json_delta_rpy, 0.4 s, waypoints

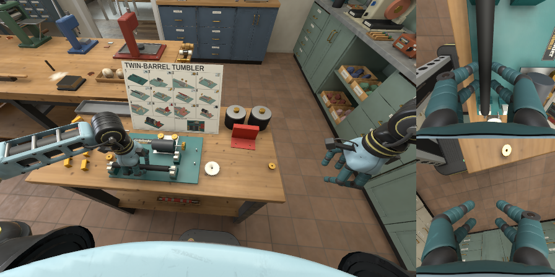R 326 -341 175, 0 0 -100, 98 -21 0, 35, tips 19 -26 131, 19 26 131, -19 26 131, -19 -26 131. L 349 275 66, 1 0 -100, 100 -1 1, 16, tips 18 15 131, 19 -17 131, -19 -17 131, -19 15 131. Base. Camera 125 6 582, 58 4 -81, 8 -100 0

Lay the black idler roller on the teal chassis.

{"right": {"position": {"x": -0.1, "y": -0.1, "z": 0.0}, "thumb": {"thumb_x": 0.0, "thumb_y": 0.1, "thumb_z": 0.0}, "index": {"index_x": 0.0, "index_y": -0.1, "index_z": -0.1}, "middle": {"middle_x": 0.0, "middle_y": -0.1, "middle_z": 0.0}, "ring": {"ring_x": 0.0, "ring_y": -0.1, "ring_z": -0.1}}, "left": {"position": {"x": 0.0, "y": -0.3, "z": -11.5}, "grip": 0.01, "thumb": {"thumb_x": 0.0, "thumb_y": -15.1, "thumb_z": -6.0}, "index": {"index_x": 0.0, "index_y": 24.3, "index_z": -11.6}, "middle": {"middle_x": 0.0, "middle_y": 23.4, "middle_z": -11.2}, "ring": {"ring_x": 0.0, "ring_y": -22.1, "ring_z": -10.0}}, "base": {"forward": 0.0, "left": 0.1, "turn_left": 0.0}}
